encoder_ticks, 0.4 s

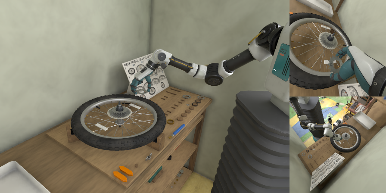R joints 24 36 85 49 -76 -21, 532 -423 974, -1 1 -100, 95 33 -1, 66, tips 15 6 124, 24 87 125, 6 88 125, -10 42 56, -22 42 51. Torso joints 444. Base. Camera 559 646 1477, -4 -89 -45, -100 2 4
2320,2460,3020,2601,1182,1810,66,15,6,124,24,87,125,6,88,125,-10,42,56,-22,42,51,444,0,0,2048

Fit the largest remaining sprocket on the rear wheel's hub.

2481,2297,2897,2440,1128,1776,52,16,16,124,23,82,125,7,83,125,-11,42,56,-21,42,51,444,0,0,2048
